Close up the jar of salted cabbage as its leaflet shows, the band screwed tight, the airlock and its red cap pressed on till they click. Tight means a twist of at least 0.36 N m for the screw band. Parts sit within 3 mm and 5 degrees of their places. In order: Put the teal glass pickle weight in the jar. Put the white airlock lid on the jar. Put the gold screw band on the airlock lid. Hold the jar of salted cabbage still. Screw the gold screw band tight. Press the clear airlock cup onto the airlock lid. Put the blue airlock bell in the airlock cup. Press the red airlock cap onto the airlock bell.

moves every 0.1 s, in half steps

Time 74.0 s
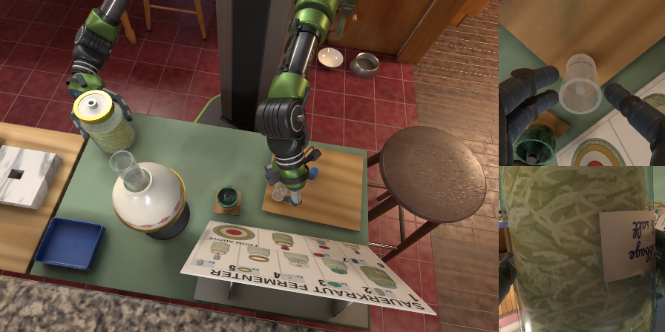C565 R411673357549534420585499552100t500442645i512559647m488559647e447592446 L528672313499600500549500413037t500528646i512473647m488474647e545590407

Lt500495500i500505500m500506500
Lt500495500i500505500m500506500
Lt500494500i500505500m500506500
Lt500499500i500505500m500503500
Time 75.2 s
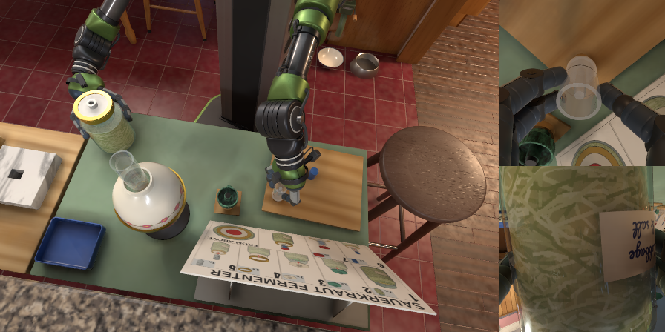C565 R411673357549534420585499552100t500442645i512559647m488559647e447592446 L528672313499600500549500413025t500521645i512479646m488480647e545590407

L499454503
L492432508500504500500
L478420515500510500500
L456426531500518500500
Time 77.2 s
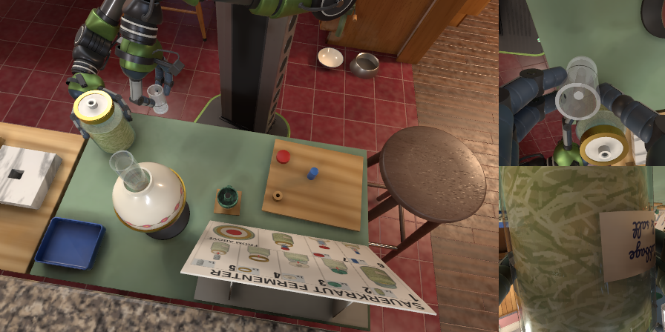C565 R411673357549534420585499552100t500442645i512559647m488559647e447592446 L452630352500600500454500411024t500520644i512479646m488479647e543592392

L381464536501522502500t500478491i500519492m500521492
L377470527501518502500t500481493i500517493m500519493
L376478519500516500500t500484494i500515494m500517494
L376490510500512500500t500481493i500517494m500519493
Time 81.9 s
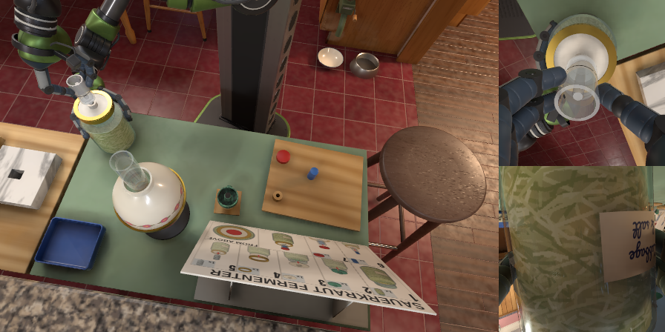C565 R411673357549534420585499552100t500442645i512559647m488559647e447592446 L410632356502600502440503420024t500520644i512479646m488479647e504584385

L503508501
L502508499
Rm500472500 L502508499
L502508499498500501500
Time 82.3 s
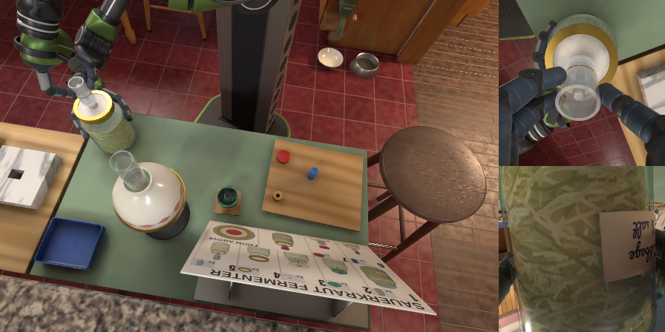C565 R411673357549534420585499552100t500442645i512559647m488559647e447592446 L410634356502600502440503420024t500520644i512479646m488479647e504584385

L502510499
L503512501499500503500
L503514501
L503514501t500480492i500517494m500519493
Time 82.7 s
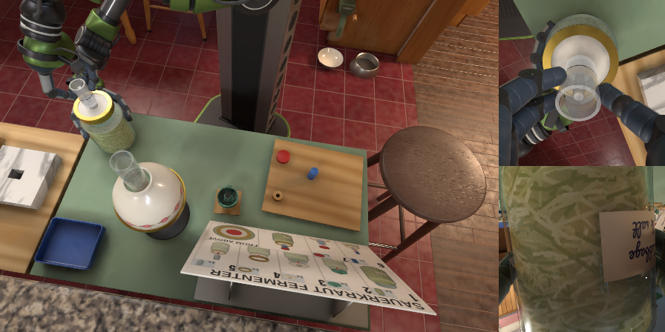C565 R411673357549534420585499552100t500442645i512559647m488559647e447592446 L410635356502600502440502420024t500520644i512479646m488479647e505585385

L503516501t500478490i500519493m500521492
L504516500t500475488i500521492m500522491
L504518500t500475489m500522492
L505518502501500497500
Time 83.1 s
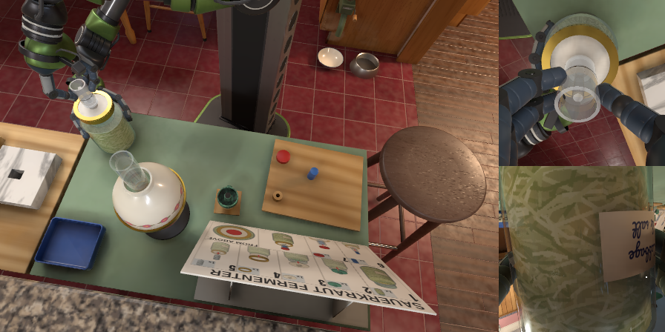C565 R411673357549534420585499552100t500442645i512559647m488559647e447592446 L410636356501600502440502420024t500519644i512479645m488479646e505585385

L505518502i500521493
L505520502503502497500
hold
L505520502504500498500
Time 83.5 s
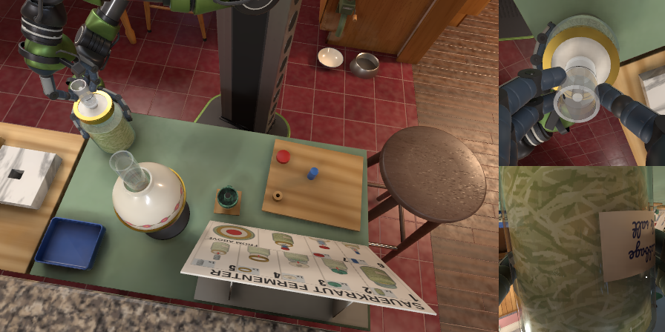C565 R411673357549534420585499552100t500442645i512559647m488559647e447592446 L411636356502600503439504421023t500519644i512479645m488479646e504584385

R500500500 L500500500500500500500
hold
hold
hold
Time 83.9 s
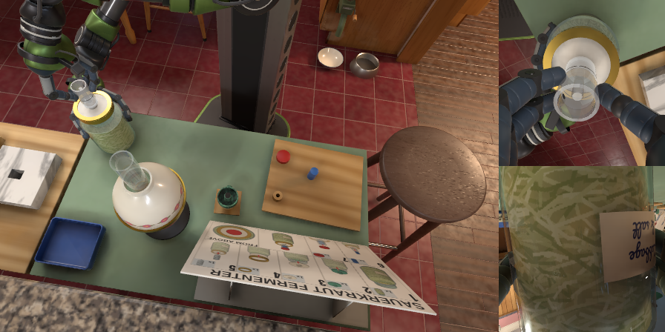C565 R411673357549534420585499552100t500442645i512559647m488559647e447592446 L410636355503600503440504420024t500519644i512478646m488478646e504585384

hold
L501500502
L501496502
L501494502
L501492502
hold
L501492502
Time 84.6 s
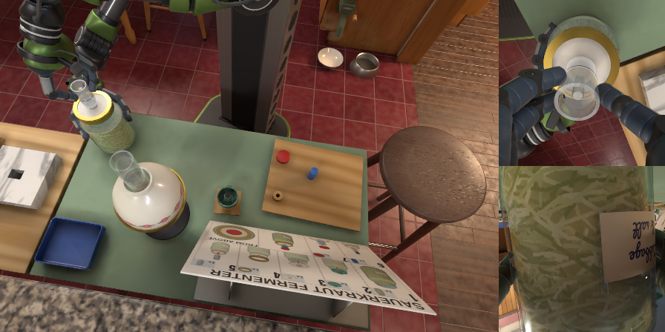C565 R411673357549534420585499552100t500442645i512559647m488559647e447592446 L411635355503600503440504420024t500520644i512479646m488479646e504585385

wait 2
Lt500487496i500511497m500512497
L501494502t500499500i500501500m500501500
L501496502t500501500i500499500m500499500
L501494502t500502499i500498499m500497499
L501474502t500503499i500497499m500497499
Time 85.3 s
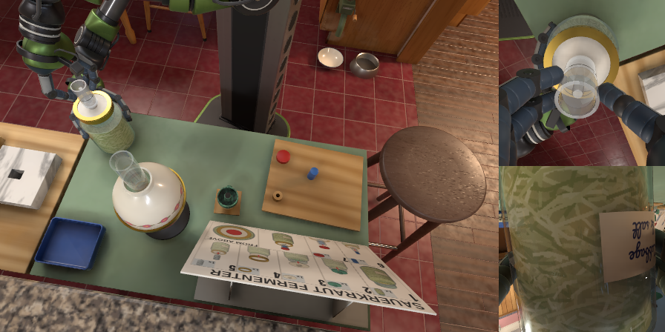C565 R411673357549534420585499552100t500442645i512559647m488559647e447592446 L410635356502600503439504420029t500522644i512476647m488476647e504585385

L503450501t500508500i500494499m500493499
L511436500500498500500t500508501i500493500m500494500
L521436498500496500500i500495500
L546454492500492500500t500503501i500498500
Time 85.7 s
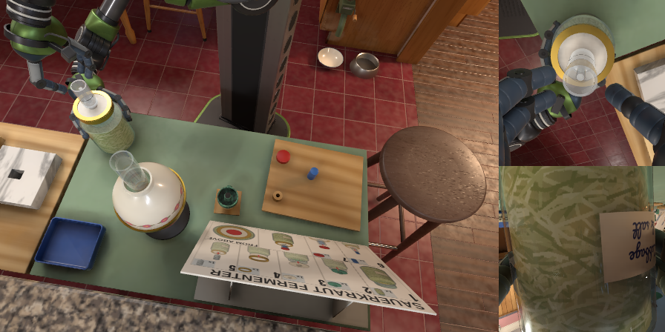C565 R411673357549534420585499552100t500442645i512559647m488559647e447592446 L411625355502600503440503420043t500530645i512469646m488470646e504584385

L575472487499486498500
L605492481497480499500
L623504478497474499500t500501500
L631518476498472501500
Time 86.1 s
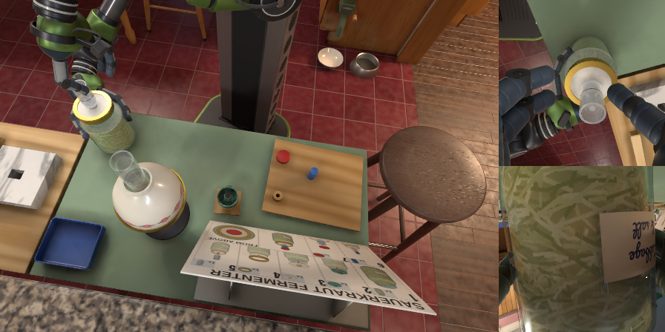C565 R411673357549534420585499552100t500442645i512559647m488559647e447592446 L427622352501600502450503414044t500531645i512469646m488470646e517589386

L631528476498470501500
L631536476497468499500
L629542477497466499500
L627544478497464499500
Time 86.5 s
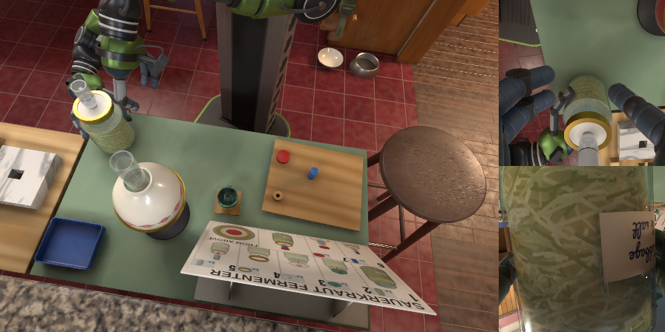C565 R411673357549534420585499552100t500442645i512559647m488559647e447592446 L451628348501600501468501405045t500532645i512469646m488470646e536592390

L626544476497462499500
L626544476497460499500
L625544479498458501500
L621544478498456501500
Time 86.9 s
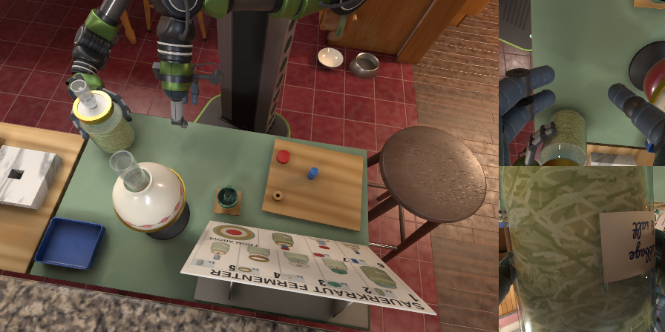C565 R411673357549534420585499552100t500442645i512559647m488559647e447592446 L474636344500600501492501400045t500532645i512469646m488470646e553591397

L617540480497454499500
L611538480497454499500
L605536483499454498500
L599536483499454498500
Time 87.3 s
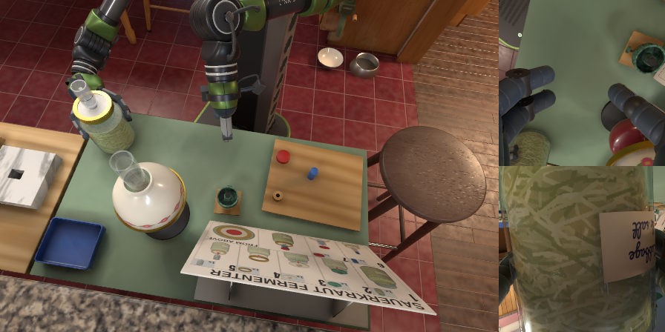C565 R411673357549534420585499552100t500442645i512559647m488559647e447592446 L494643340499600500521500402045t500532645i512469646m488470646e561588406

L595534483499454498500
L589532485499454498500
L587530486499454498500
L583530485499452498500
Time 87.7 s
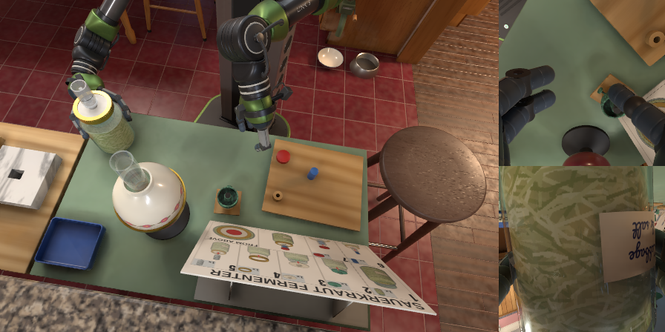C565 R411673357549534420585499552100t500442645i512559647m488559647e447592446 L510650337500600500548500412045t500532645i512469646m488470646e562586414

L583530485497454499500
L580528484497454499500
L579526487499454498500
L579528487500454500500
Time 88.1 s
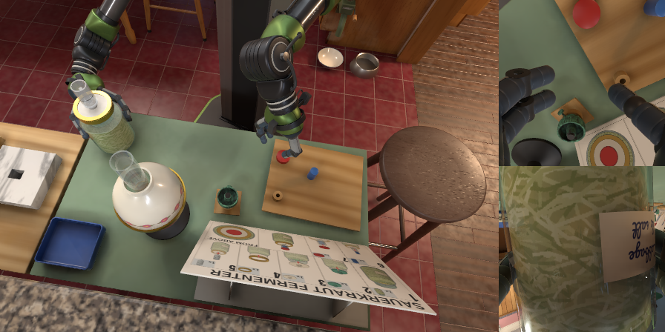C565 R411673357549534420585500552100t500442645i512559647m488559647e447592446 L525655334500600500571500430045t500532645i512469646m488470646e557586420

L578530485500454500500
L578532485499454498500
L578534485499454498500
L579540487499454498500
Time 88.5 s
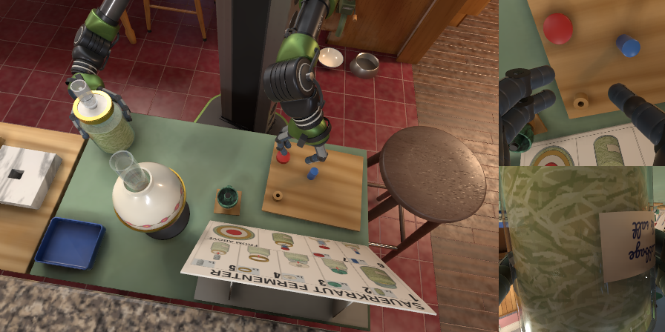C565 R411673357549534420585499552100t500442645i512559647m488559647e447592446 L539661332500600500588500453045t500532645i512469646m488470646e549587421

L577546488499456498500
L566546488499462498500
L550542490499472498500
L530528494499484498500
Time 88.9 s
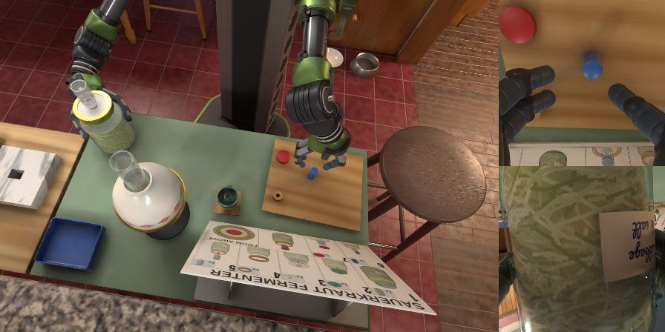C565 R411673357549534420585499552100t500442645i512559647m488559647e447592446 L551669329500600500597500476045t500532645i512469646m488470646e542589416

hold
hold
hold
hold
hold
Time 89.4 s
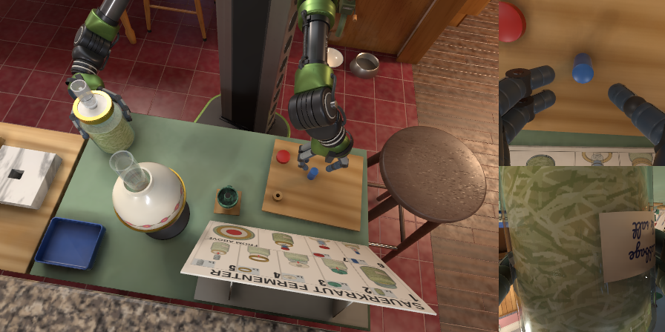C565 R411673357549534420585499552100t500442645i512559647m488559647e447592446 L553671329500600500598500479045t500532645i512469646m488470646e542589415

L503518501t500496500i500504500m500504500
L505534502m500505500
L506544500t500495500i500504500
L504542500t500495500i500504500m500505500
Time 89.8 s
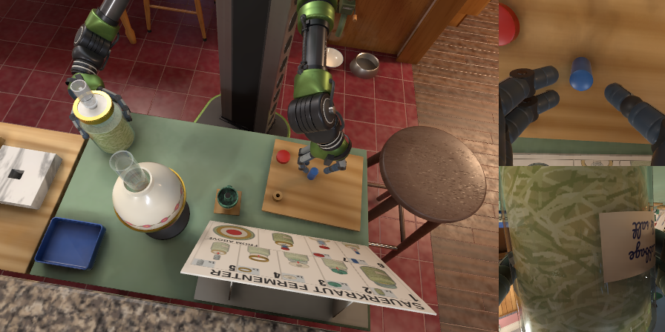C565 R411673357549534420585499552100t500442645i512559647m488559647e447592446 L554676329500600500598500479038t500528645i512472646m488474646e541589414

L503528501t500496500i500504500m500504500
L501512502500498500500t500496500i500504500m500504500
Lt500496500i500504500m500504500
L501500502500500500500t500496500i500504500m500504500
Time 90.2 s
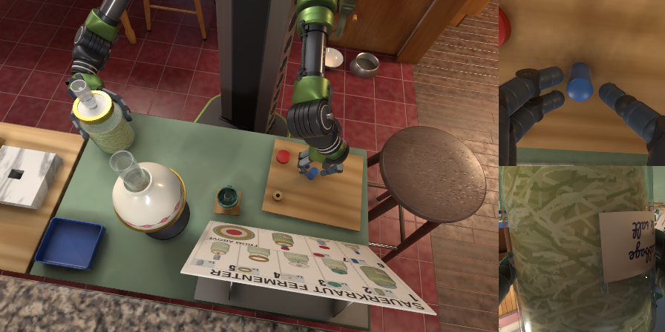C565 R411673357549534420585499552100t500442645i512559647m488559647e447592446 L554679329500600500598500480028t500523645i512477646m488478646e541590412

Lt500496500i500504500m500504500
Lt500496500i500504500m500504500
Lt500496500i500504500m500504500
Lt500496500i500504500m500504500
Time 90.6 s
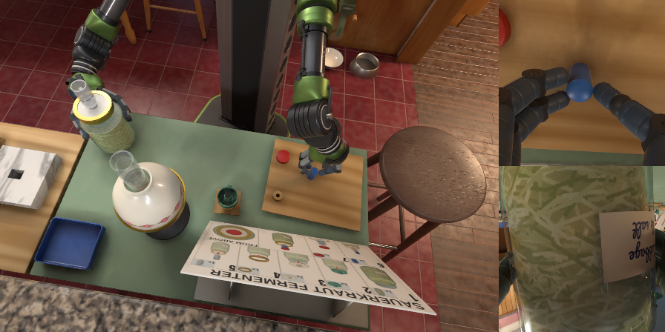C565 R411673357549534420585499552100t500442645i512559647m488559647e447592446 L554679329500600500598500479019t500518645i512481646m488483646e541590412

Lt500496500i500504500m500504500
Lt500501500i500504500m500499500
Lt500499500i500501500m500501500
Lt500495498i500502499m500504499
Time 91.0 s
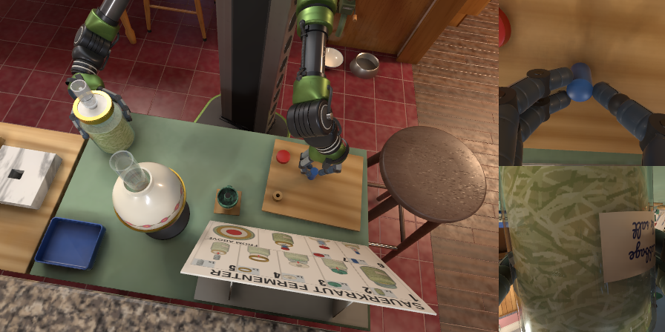C565 R411673357549534420585499552100t500442645i512559647m488559647e447592446 L554679329500600500598500479017t500518646i512484647m488483647e541590412

Lt500491497i500504498m500506498
Lt500495498i500501499m500503499
Li500502499m500504499
Lt500496499i500504499
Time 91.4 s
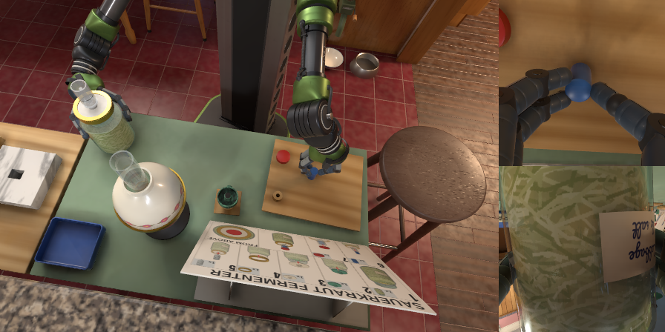C565 R411673357549534420585499552100t500442645i512559647m488559647e447592446 L554679329500600500598500479015t500516645i512483646m488484647e541590412

Lt500495498m500505498
hold
hold
L498478501
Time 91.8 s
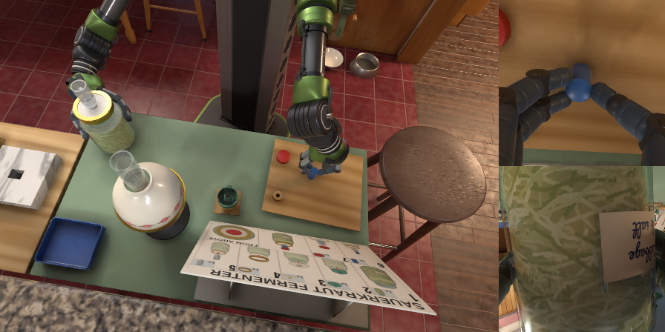C565 R411673357549534420585499552100t500442645i512559647m488559647e447592446 L554679329500600500598500479014t500516645i512484646m488484646e541590412

L494454502500502500500m500505498
L480432504500510500500
L463424509501520502500i500505498m500506498
L441432514501530502500t500494498
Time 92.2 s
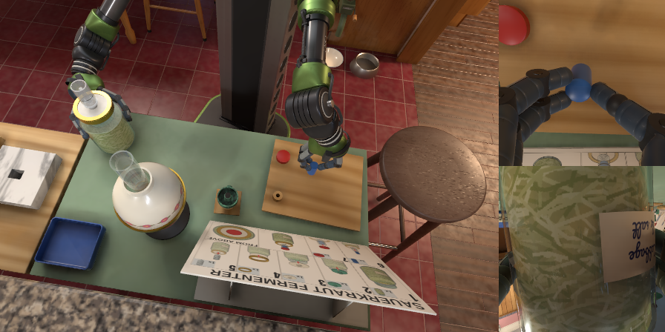C565 R411673357549534420585499552100t500442645i512559647m488559647e447592446 L550669330500600500597500474014t500516645i512484646m488484646e543588416

L427442517501538502500t500493498i500506498m500507498
L419454518500542500500
L417460519500544500500
L416464517501544502500
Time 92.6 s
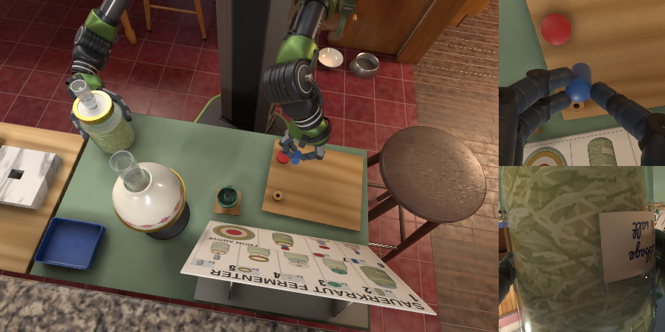C565 R411673357549534420585499552100t500442645i512559647m488559647e447592446 L536660333501600500587499451014t500515645i512484646m488484646e551587420

L418464516501544502500
L418464516501544502500
L417462519501546502500
L414462518501546502500
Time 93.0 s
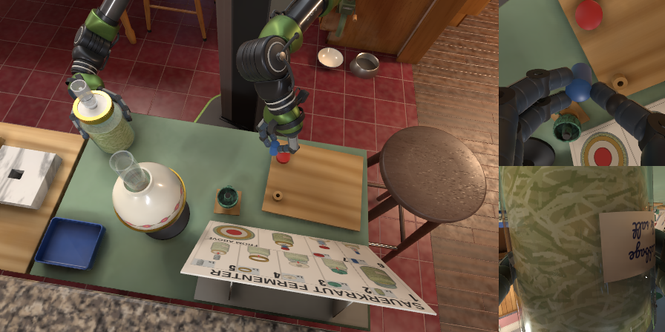C565 R411673357549534420585499552100t500442645i512559647m488559647e447592446 L521653335501600500570499429014t500515645i512484646m488484646e559586417

L414462518501546502500
L410460518501544502500
L408460518501544502500
L403456521501544502500
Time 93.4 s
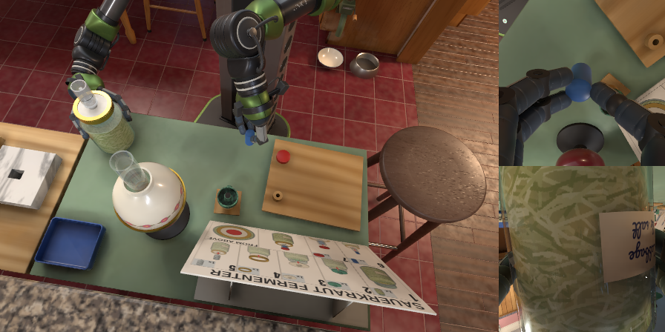C565 R411673357549534420585500552100t500442645i512559647m488559647e447592446 L505646338501600500547499412014t500515645i512484646m488484646e562587410

L399454522503544501500
L391452523503544501500
L387450525501542502500
L384448524501540502500
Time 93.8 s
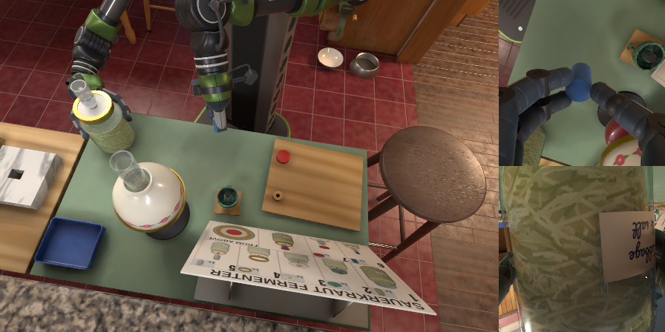C565 R411673357549534420585499552100t500442645i512559647m488559647e447592446 L485637342501600500522500402014t500515645i512484646m488484646e557590401

L385446526501538502500
L384446524501536502500
L385448526501532502500
L384448524500530500500
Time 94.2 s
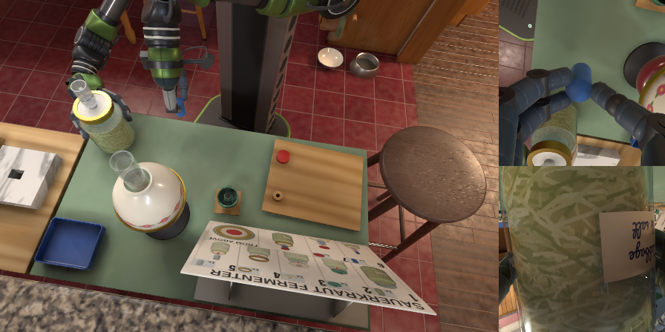C565 R411673357549534420585499552100t500442645i512559647m488559647e447592446 L464628346500600500499500400014t500515645i512484646m488484646e543592393

L384448524500528500500
L384450524501526502500
L382454525501524502500
L381462525501522502500
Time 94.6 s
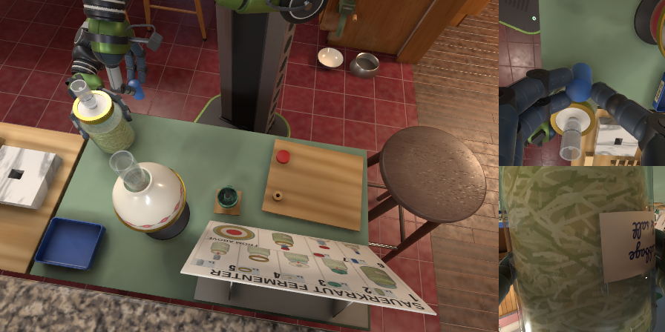C565 R411673357549534420585499552100t500442645i512559647m488559647e447592446 L443619350500600500482500402014t500515645i512484646m488484646e525591388

L379470526500522500500
L380484528501520502500
L385494526501520502500
L405508522501516502500
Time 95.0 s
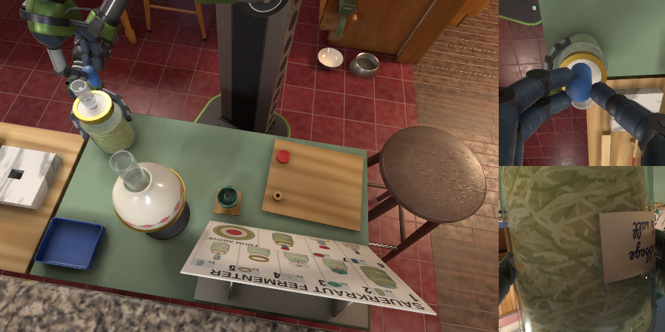C565 R411673357549534420585499552100t500442645i512559647m488559647e447592446 L420616354501600500470500405014t500515645i512484646m488484646e507586386

L433518515501510502500
L463516509
L486508503501502502500
hold
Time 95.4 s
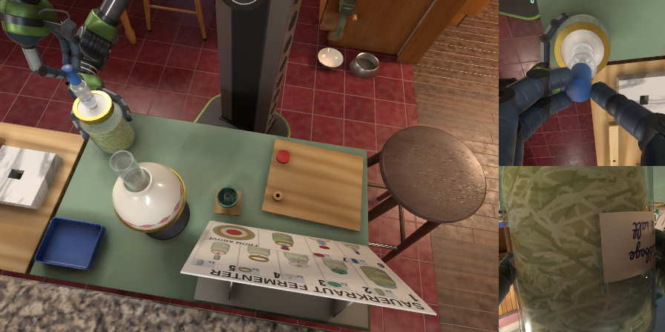C565 R411673357549534420585499552100t500442645i512559647m488559647e447592446 L411618356501600500465501406014t500515645i512484646m488484646e500583385

hold
hold
hold
L504508498502500499500
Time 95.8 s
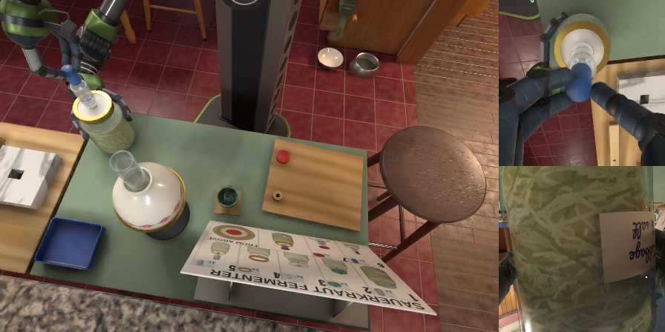C565 R411673357549534420585499552100t500442645i512559647m488559647e447592446 L411619356500600501465501406014t500515645i512484646m488484646e500583385

L503516497506500498500
L503522497506500498500
L502526499
L503530501
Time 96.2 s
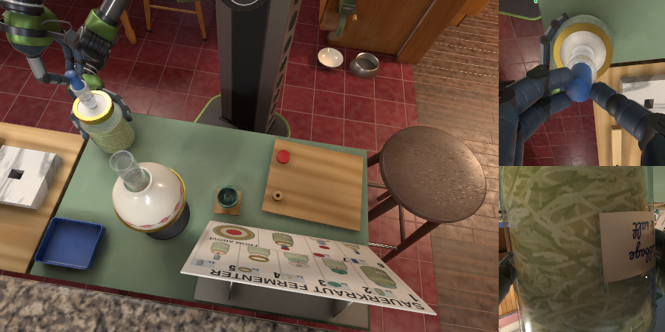C565 R411673357549534420585499552100t500442645i512559647m488559647e447592446 L411623356502600503465504406014t500515645i512484646m488484646e500582385

L503532503
L503528501
L503522501
L503512501
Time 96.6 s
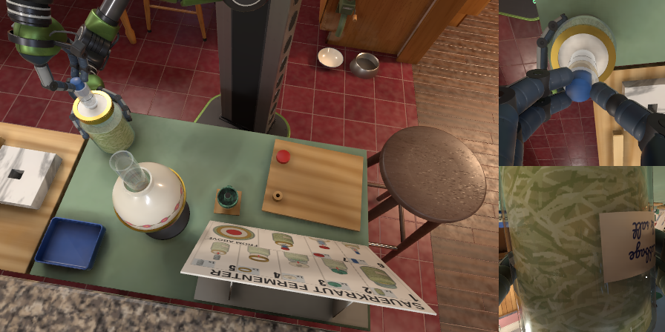C565 R411673357549534420585499552100t500442645i512559647m488559647e447592446 L411628356502600503465504406014t500515645i512484646m488484646e500583385

hold
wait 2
Lt500495498i500505498m500505498
Lt500498500i500502500m500502500
Lt500501500i500499500m500499500
